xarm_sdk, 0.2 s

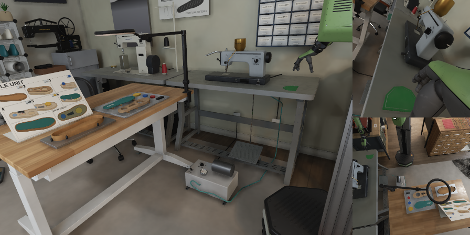R 436 -443 146, 0 0 -100, 100 0 0, 93, tips 15 -12 123, 19 106 124, 4 86 123, -13 92 123. Base. Camera -364 1035 464, 79 -47 -38, -53 -84 -7
arm.set_servo_cartesian([435.7, -443.5, 146.3, -180.0, 0.0, 90.0])
arm.set_gripper_position(820)
arm.move_thumb(15.0, -12.0, 123.1)
arm.move_index(19.3, 105.5, 124.2)
arm.move_middle(3.8, 85.7, 123.2)
arm.move_ring(-12.7, 91.9, 122.5)
base.move(0.0, 0.0, 0.0)

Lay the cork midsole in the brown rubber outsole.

arm.set_servo_cartesian([435.8, -443.5, 146.3, -180.0, 0.0, 90.0])
arm.set_gripper_position(629)
arm.move_index(15.8, 105.6, 124.2)
arm.move_middle(5.8, 42.7, 79.2)
arm.move_ring(-9.7, 38.9, 69.5)
